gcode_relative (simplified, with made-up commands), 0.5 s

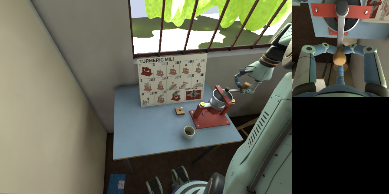R 279 -407 227, 1 8 -100, 76 -65 -4, 16, tips 0 -18 131, 13 7 132, -14 7 132. Base. Camera 49 183 676, 60 -22 -77, -35 -94 0

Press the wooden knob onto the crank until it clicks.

G91 G1 X0.0 Y0.0 Z0.0 A0.0 B0.0 C0.0 S43.8
M100 (thumb) 0.0 -16.6 3.7
M100 (index) 19.0 11.4 4.3
M100 (middle) -18.2 11.9 4.4
